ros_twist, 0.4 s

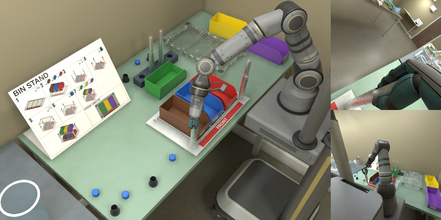R 259 411 154, 1 0 -100, -34 94 0, 14, tips 12 19 104, 18 45 105, 4 46 105. Base. Camera -198 1104 1146, 44 -51 -74, -75 -66 1

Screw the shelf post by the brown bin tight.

twist: {linear: {x: 0.002, y: 0.000, z: -0.020}, angular: {x: 0.00, y: -0.01, z: -0.37}}
gripper: {position: 0.000}
thumb: {thumb_x: 0.000, thumb_y: 0.014, thumb_z: -0.004}
index: {index_x: -0.002, index_y: -0.012, index_z: -0.002}
middle: {middle_x: 0.000, middle_y: -0.008, middle_z: -0.002}
cmd_vel: {linear: {x: 0.000, y: 0.000}, angular: {z: 0.000}}
